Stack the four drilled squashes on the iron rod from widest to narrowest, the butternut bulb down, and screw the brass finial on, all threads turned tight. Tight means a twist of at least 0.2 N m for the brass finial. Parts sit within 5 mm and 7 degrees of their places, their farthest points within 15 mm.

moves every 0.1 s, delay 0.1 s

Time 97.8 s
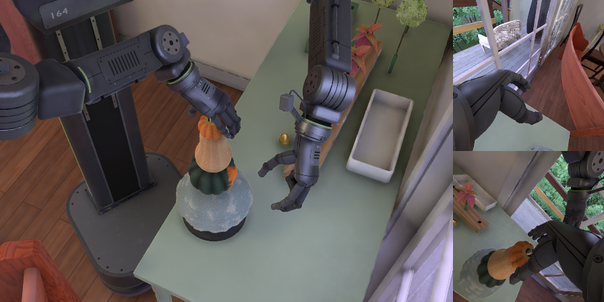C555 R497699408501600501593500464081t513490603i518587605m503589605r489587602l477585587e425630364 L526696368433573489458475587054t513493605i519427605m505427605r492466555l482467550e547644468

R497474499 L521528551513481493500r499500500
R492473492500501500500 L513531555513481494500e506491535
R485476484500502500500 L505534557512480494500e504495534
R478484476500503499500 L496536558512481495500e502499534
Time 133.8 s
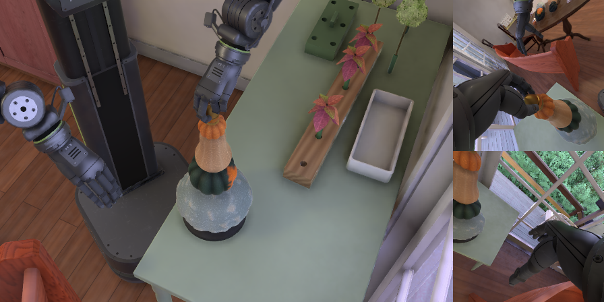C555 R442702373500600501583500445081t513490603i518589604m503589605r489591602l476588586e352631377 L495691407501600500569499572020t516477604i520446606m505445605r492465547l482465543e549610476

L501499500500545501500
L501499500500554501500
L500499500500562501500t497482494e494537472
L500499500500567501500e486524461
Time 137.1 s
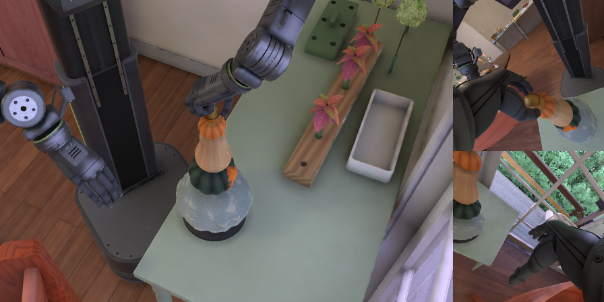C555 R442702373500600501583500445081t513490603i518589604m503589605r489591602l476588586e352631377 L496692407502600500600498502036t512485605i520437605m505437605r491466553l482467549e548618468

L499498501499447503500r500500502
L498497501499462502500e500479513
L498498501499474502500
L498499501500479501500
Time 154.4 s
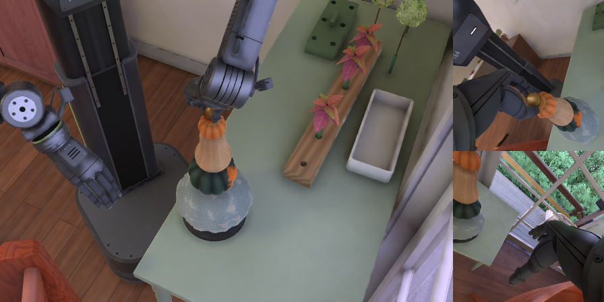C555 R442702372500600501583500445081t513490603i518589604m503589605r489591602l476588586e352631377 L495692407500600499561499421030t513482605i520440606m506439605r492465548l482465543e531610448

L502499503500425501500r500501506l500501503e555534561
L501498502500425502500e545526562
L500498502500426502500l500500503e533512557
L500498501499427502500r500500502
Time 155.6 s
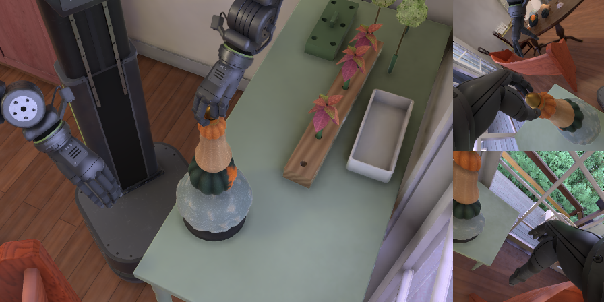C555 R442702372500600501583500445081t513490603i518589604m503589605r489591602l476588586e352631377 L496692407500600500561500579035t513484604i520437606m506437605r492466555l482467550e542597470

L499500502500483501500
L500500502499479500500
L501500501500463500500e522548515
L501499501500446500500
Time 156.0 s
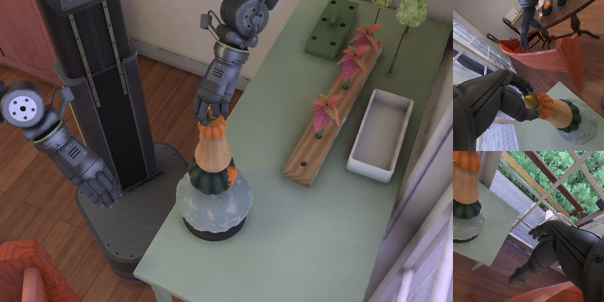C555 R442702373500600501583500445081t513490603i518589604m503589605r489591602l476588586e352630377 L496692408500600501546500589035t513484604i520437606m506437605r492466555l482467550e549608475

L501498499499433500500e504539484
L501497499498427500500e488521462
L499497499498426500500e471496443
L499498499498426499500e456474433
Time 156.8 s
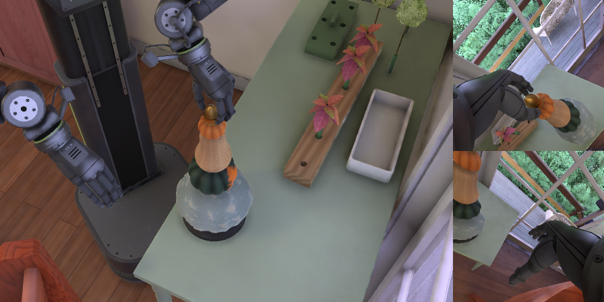C555 R442702372500600501583500445081t513490603i518589604m503589605r489591602l476588586e352631377 L496692407498600500412498547035t513484604i520437606m506437605r492466555l482467550e527603447

L500497502500450499500e450475476
hold
hold
hold
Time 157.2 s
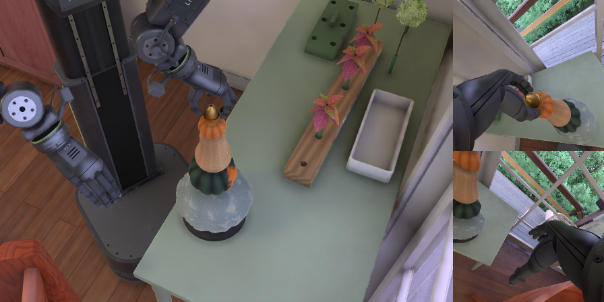C555 R442702372500600501583500445081t513490603i518589604m503589605r489591602l476588586e352630377 L495692407499600499400499496035t513484604i520437606m506437605r492466555l482467550e515597442

hold
hold
hold
L500500502500501500500t500496500i500505500m500504500e496496500
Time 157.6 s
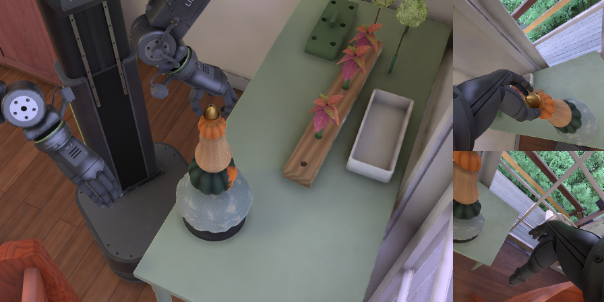C555 R442702373500600501583500445081t513490603i518589604m503589605r489591602l476588586e352630377 L496691407499600499400499495035t513484604i520437606m506437605r492466555l482467550e514597442

L501500502500503500500t500495500i500506500m500505500e494495500
L501500502500505500500t500495500i500506500m500505500
L501499502500510500500t500496500i500506500m500505500
L501499502500525499500t500496500i500506500m500505500
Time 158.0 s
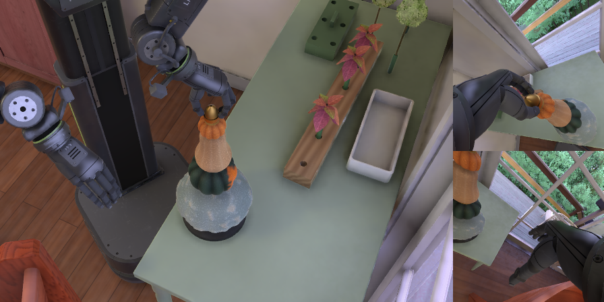C555 R442702373500600501583500445081t513490603i518589604m503589605r489591602l476588586e352631377 L496692407499600499400499500024t513480605i520444606m506442605r492466555l482467550e513595442

L501499502500543499500t500501500i500506500m500505500
L500500502500557500500t500498499i499502499m500501499e533503522
L500500503500563500500t501483495i498507497m499506497r500500499l500500499e551512532
L499500503499565500500t503469488i498514494m499512494r500500497l500500498e559519540
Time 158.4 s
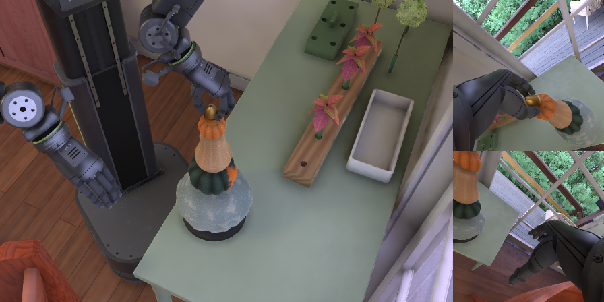C555 R442702373500600501583500445081t513490603i518589604m503589605r489591602l476588586e352631377 L496692407500600500410500544023t513480605i520446606m506445605r492466555l482467550e521594448

L500499503499566500500t504462482i497520492m499517492e564530550
L500499503499566500500t503464483l500500498e566540559
L501499503499566500500r500500498l501500498e561547565
L502499503498566500500r500500498e548544562
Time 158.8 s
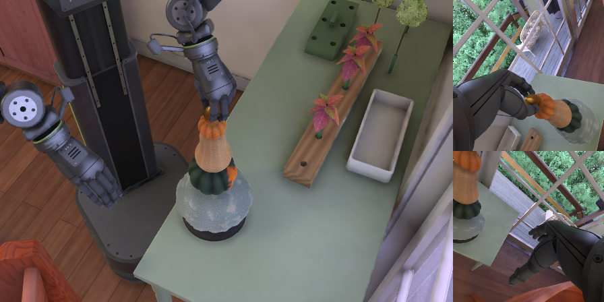C555 R442702373500600501583500445081t513490603i518589604m503589605r489591602l476588586e352631377 L495692407499600501472499596019t513477604i520447605m505445605r492466552l482467547e542605464

L502500503498565499500r500500498l500500498e533534551
L502500502498557500500e519518535
L502500502498548501500m499518491r500500498l500500498e505499515
L502499502499541501500e494481499
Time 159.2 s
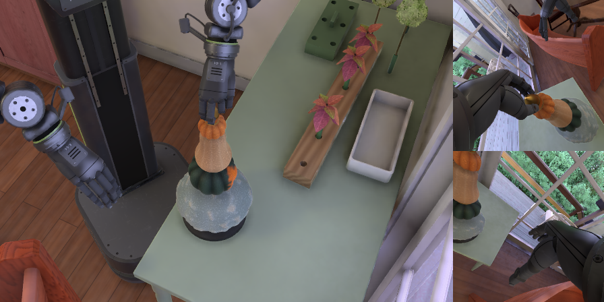C555 R442702373500600501583500445081t513490603i518589604m503589605r489591602l476588586e352631377 L495692407500600500538499592019t513477604i520446606m505444605r492466550l482467545e550612477

L502499501499536500500e494487494
L503499500499533500500m499519491r500499498l500499499
L502499500499531500500
L502499500499531501500
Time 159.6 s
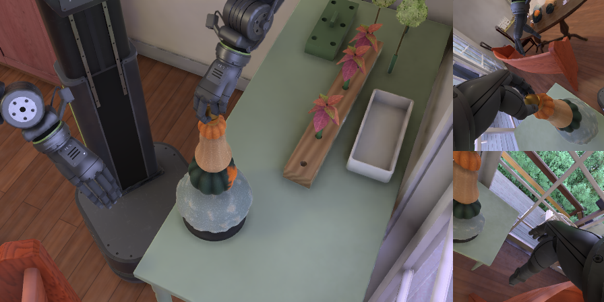C555 R442702373500600501583500445081t513490603i518589604m503589605r489591602l476588586e352631377 L496692407501600500568500573019t513477604i520446606m506444605r492466548l482466544e550612476

L502499501500531501500
L502499500500531501500
L502499500500531501500i497521491r499499499l500499499
L501499501500531501500e498517488
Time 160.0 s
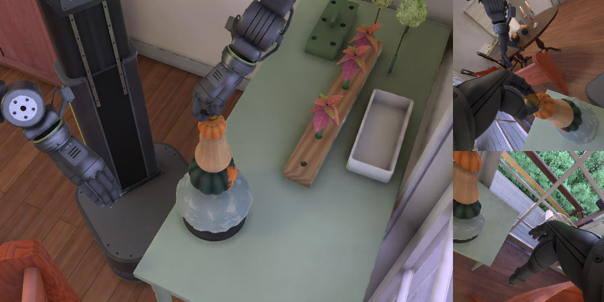C555 R442702373500600501583500445081t513490603i518589604m503589605r489591602l476588586e352631377 L496692407500600499589500546019t514476604i520446606m506444605r492466548l482466543e552622476

L501499501500531500500
L501499501500531500500t500467484i499522491r500499500
L501499501501531500500
L501499501501531500500
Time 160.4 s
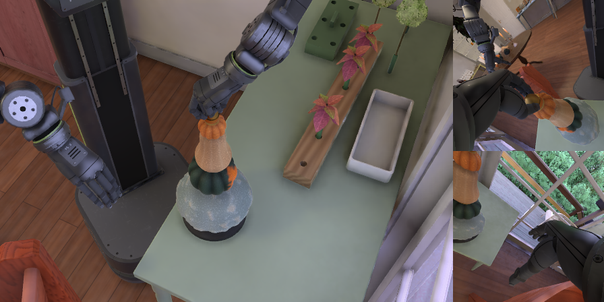C555 R442702373500600501583500445081t513490603i518589604m503589605r489591602l476588586e352631377 L496692407500600499599500512019t515476604i521446606m505445605r491464547l482465543e550626471

L501499501500531500500i495519492e489503475
L501499501500531500500
L501499500500531500500
L501499500500531500500e486498475
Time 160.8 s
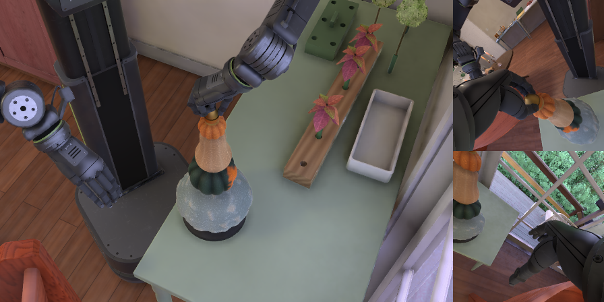C555 R442702373500600501583500445081t513490603i518589604m503589605r489591602l476588586e352630377 L496692407500600499597500478019t513476604i521447605m505444605r491464547l482465543e547628464

L500499500501531499500e483491473
L500499500501531499500e481486472
L500499500500528499500e481484474
L500499501500522500500
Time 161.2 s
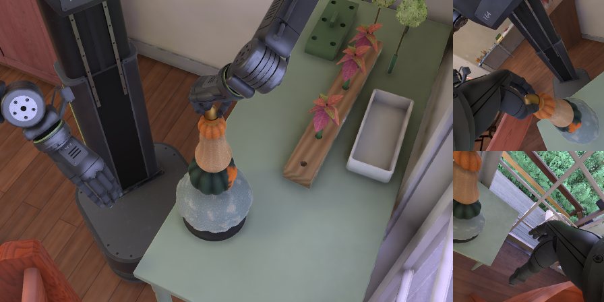C555 R442702373500600501583500445081t513490603i518589604m503589605r489591602l476588586e352631377 L496692407499600499584500446019t514476604i520446606m505444605r491464547l482465543e541625456

L500499501500516500500e488489486
L501499501500513500500t498467484i497520492e489489488
L501499501500511499500e489487489
L500500502500497500500e502504502
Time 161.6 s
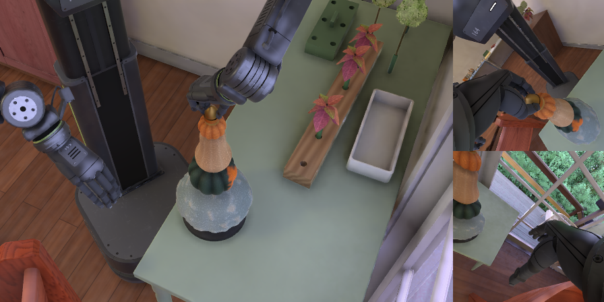C555 R442702373500600501583500445081t513490603i518589604m503589605r489591602l476588586e352631377 L496692407499600499573500431019t516476604i522447605m505445605r491464547l482465543e538621452

hold
hold
hold
hold
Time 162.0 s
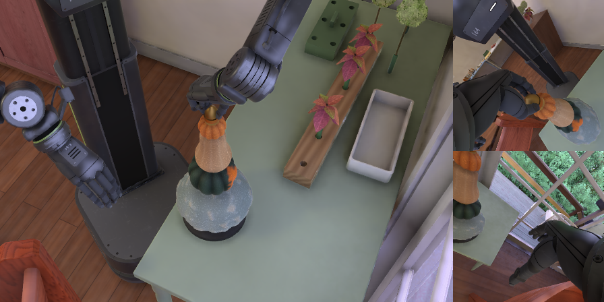C555 R442702373500600501583500445081t513490603i518589604m503589605r489591602l476588586e352631377 L496692407499600499575500434018t515477604i523448605m505445605r491464547l482465543e539623453

hold
L500499502500505500500
L501499502500510500500e492491492
L501499502500513500500e487485487
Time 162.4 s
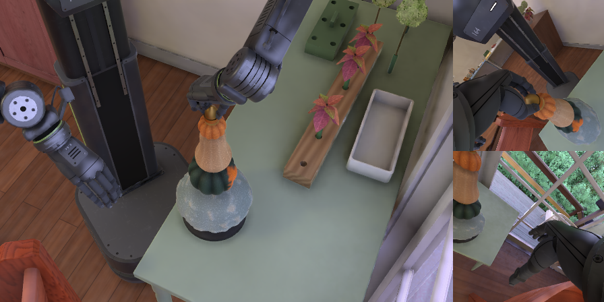C555 R442702373500600501583500445081t513490603i518589604m503589605r489591602l476588586e352631377 L496692407498600499573501432018t515477604i523448605m505445605r491464547l482465543e539622453

L500499502499515499500t497466484e483478485
L500499502499515499500e482479485
L501499502499514499500e482481485
L501499501500511500500
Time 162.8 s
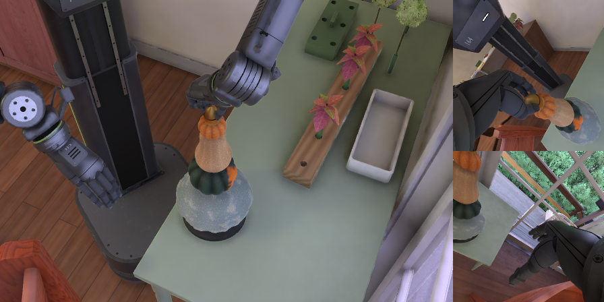C555 R442702373500600501583500445081t513490603i518589604m503589605r489591602l476588586e352631377 L496692407499600499560500420018t515477604i523448605m505445605r491464547l482465543e534616449

hold
hold
hold
hold
hold
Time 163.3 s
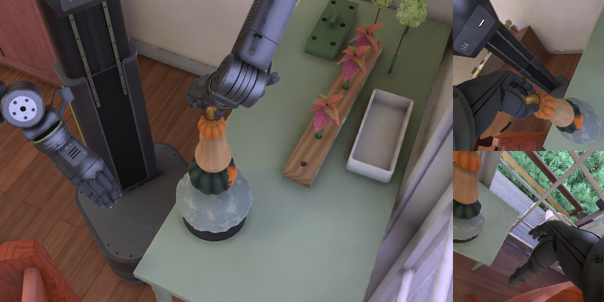C555 R442702373500600501583500445081t513490603i518589604m503589605r489591602l476588586e352630377 L496692407498600499558501418018t515477604i522447605m505445605r491464547l482465543e532614447

hold
hold
hold
hold
hold
hold
hold
Lt496466484
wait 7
Lt495466484i494519492
hold
hold
hold
L499499500
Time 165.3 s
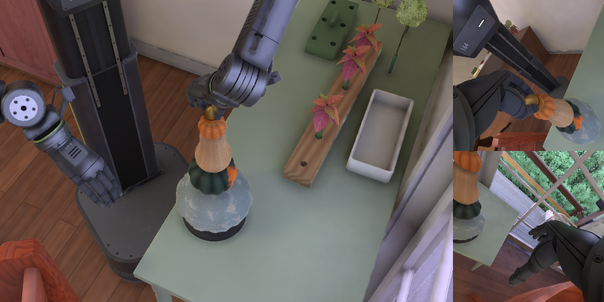C555 R442702373500600501583500445081t513490603i518589604m503589605r489591602l476588586e352630377 L496692408498600500557501418020t513477604i516446606m504445605r491464547l482465543e532614447

Lt498474489i501518493m500514493
Lt498491497i501506498m500505498
L499498500t500501500i499499500m500499500
L499497501i498498500m500499500
L499495501t499502500i498498500m500498500e496493499
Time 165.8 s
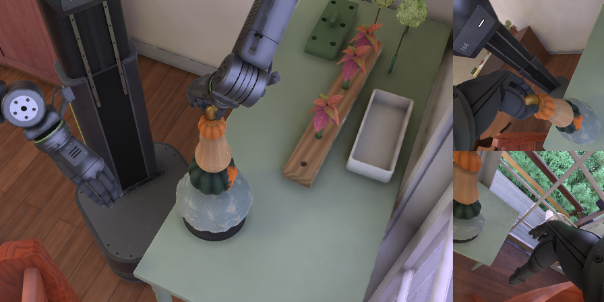C555 R442702373500600501583500445081t513490603i518589604m503589605r489591602l476588586e352630377 L496692407499600499557500418023t514479604i517443606m504443605r491464547l482465543e532614447

L499489501t499502500i499499500m500498500e494487499
L499482502t499506500i499496500m500495500r500501501l500501501e492480500
L499470506t500510500i501489499m501490500r500501504e492470505
L498464514t500513500i502486499m501485500r500501503l500502504e493464511
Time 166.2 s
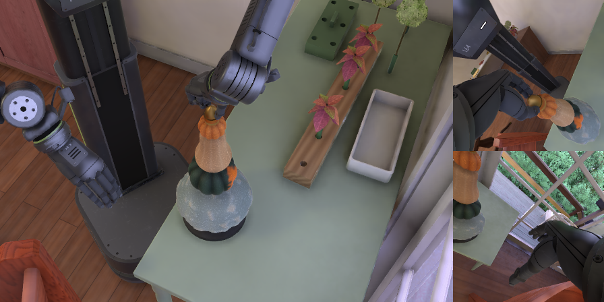C555 R442702372500600501583500445081t513490603i518589604m503589605r489591602l476588586e352631377 L496687407499600499557500418034t513484604i516438606m504438606r492465548l482466543e530608448

L494469531t500515500i503484500m501483500r500501506e506470523
L491480548t500517500i502484500m501482500r500501504l501501505
L489489557t500517499i501486500m500483500r500501504
L490494556t500512498r500500502l501500503
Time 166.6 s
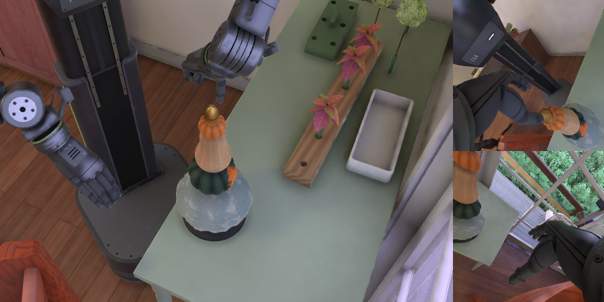C555 R442702373500600501583500445081t513490603i518589604m503589605r489591602l476588586e352631377 L494678419499600499557499418076t513504604i519417606m505416606r492466554l482467548e533599457

L492497545t500506499i501494499e517497526
L494498531m500499499l500500501e514502519
L496499518e509504511
Le505504505
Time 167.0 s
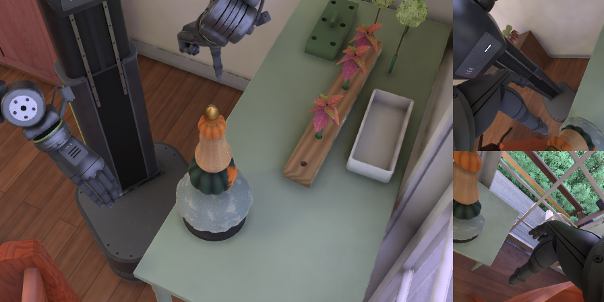C555 R442702373500600501583500445081t513490603i518589604m503589605r489591602l476588586e352631377 L492678431499600499557500418081t513510603i520412605m505411605r492466555l482467550e538598464

hold
hold
hold
hold
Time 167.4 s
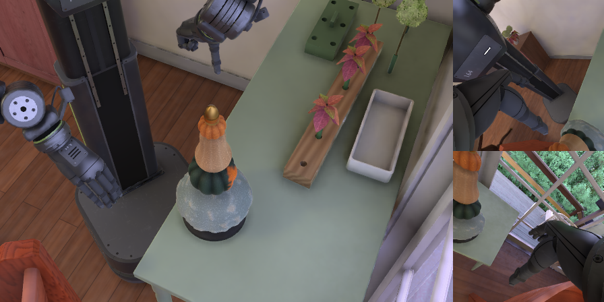C555 R442702373500600501583500445081t513490603i518589604m503589605r489591602l476588586e352631377 L492678432499600499557500418081t513510603i520412605m505411605r492466555l482467550e539598465

hold
hold
hold
hold
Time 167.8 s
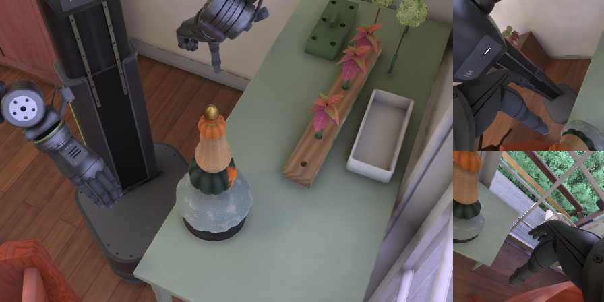C555 R442702373500600501583500445081t513490603i518589604m503589605r489591602l476588586e352631377 L492678432499600499557500418081t513510603i520412605m505411605r492466555l482467550e539598465

hold
hold
hold
hold
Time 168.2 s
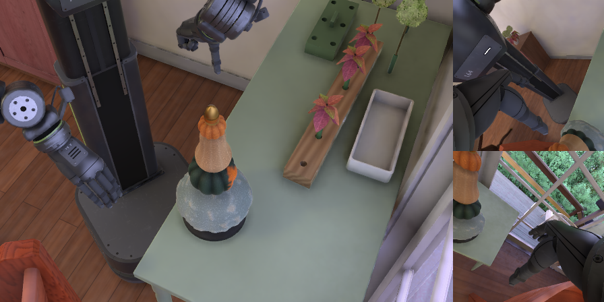C555 R442702373500600501583500445081t513490603i518589604m503589605r489591602l476588586e352631377 L492678432499600499557500418081t513510603i520412605m505411605r492466555l482467550e539598465

done
